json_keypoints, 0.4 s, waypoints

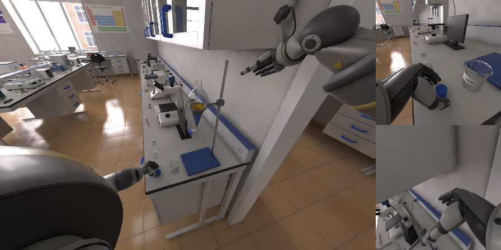R 626 63 514, 20 76 -62, 97 -26 0, 81, tips 13 -10 103, 18 89 104, 4 89 106, -11 90 102, -23 86 87. L 402 365 32, 42 -44 -79, -74 -68 -2, 44, tips 13 -11 105, 17 -68 106, 4 -68 106, -10 -68 102, -23 -70 92. Camera 127 40 607, 72 38 -58, 46 -89 0
{"right": {"points": [602.1, -27.7, 588.0, 577.6, 76.4, 513.9, 674.8, 50.6, 513.7], "thumb": [12.7, -10.3, 103.3], "index": [18.0, 88.8, 104.4], "middle": [3.6, 89.5, 105.5], "ring": [-10.5, 90.1, 102.0], "little": [-23.1, 85.6, 87.0]}, "left": {"points": [351.8, 417.1, 127.2, 378.8, 342.8, 31.3, 426.0, 386.2, 32.5], "thumb": [12.6, -11.0, 104.6], "index": [17.3, -67.6, 105.9], "middle": [3.7, -68.0, 105.7], "ring": [-10.3, -68.0, 102.3], "little": [-22.9, -70.1, 92.2]}}

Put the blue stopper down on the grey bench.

{"right": {"points": [601.8, -27.8, 588.2, 577.3, 76.3, 514.1, 674.5, 50.5, 513.9], "thumb": [12.7, -10.6, 103.5], "index": [17.9, 88.7, 104.5], "middle": [3.7, 89.4, 105.5], "ring": [-10.5, 89.9, 101.9], "little": [-23.5, 87.6, 85.7]}, "left": {"points": [315.5, 426.1, 170.1, 339.2, 348.9, 74.1, 392.8, 398.0, 75.4], "thumb": [12.6, -6.7, 104.6], "index": [17.3, -70.6, 105.9], "middle": [3.7, -71.0, 105.7], "ring": [-10.3, -72.6, 102.3], "little": [-22.9, -73.6, 91.7]}}
